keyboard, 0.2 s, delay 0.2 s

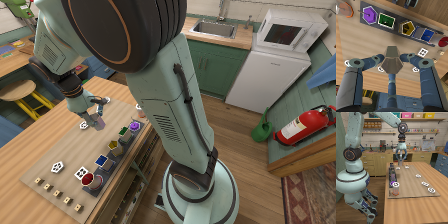R -320 451 322, -1 100 -1, -59 -1 -80, 41, tips 0 -29 146, 25 14 146, -24 14 146. Base. Camera 669, 0 78 62, 100 0 0

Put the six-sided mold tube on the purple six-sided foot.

> d38 r3 w24 q4 x15
